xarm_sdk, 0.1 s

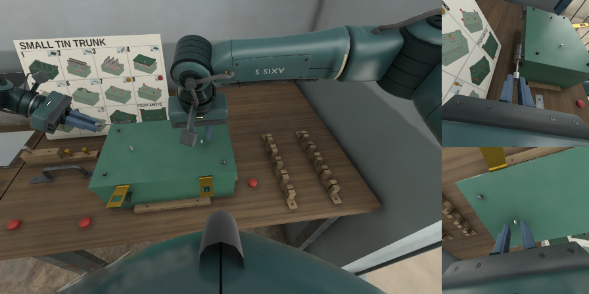R 451 48 948, 26 4 -97, -12 99 0, 22. L 537 367 903, 8 -82 -57, -100 -9 0, 12. Base. Head 0 48. Camera 108 0 1287, 67 0 -74, 0 -100 0
right.set_servo_cartesian([451.2, 48.0, 947.9, 179.8, 15.1, -173.0])
right.set_gripper_position(170)
left.set_servo_cartesian([536.9, 366.9, 903.0, -180.0, -55.3, -84.7])
left.set_gripper_position(89)
base.move(0.0, 0.0, 0.0)
head.move(0.0, 48.1)

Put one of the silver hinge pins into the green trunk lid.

right.set_servo_cartesian([451.0, 47.9, 948.1, 179.7, 15.2, -173.0])
left.set_servo_cartesian([538.3, 354.0, 902.9, -179.9, -55.3, -84.7])
left.set_gripper_position(0)
base.move(0.1, 0.0, 0.0)
head.move(0.1, 48.0)
